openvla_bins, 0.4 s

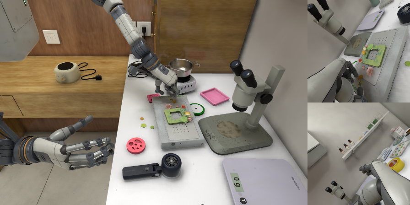R -135 65 454, 81 -41 42, 56 38 -73, 96, tips 15 -12 123, 21 106 124, 4 106 125, -13 107 122, -28 104 102. L 57 -28 815, 9 72 69, -90 -24 36, 15, tips 17 -25 107, 17 -68 108, 6 -43 74, -10 -40 66, -21 -39 59. Camera 1310, 2 -78 -63

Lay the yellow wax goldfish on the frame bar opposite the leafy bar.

128 128 128 128 128 128 255 128 128 128 128 128 128 128 128 128 128 128 128 128 128 128 149 136 136 129 121 128 32 128 127 128 129 131 128 128 128 129 128 127 127 128 128 129
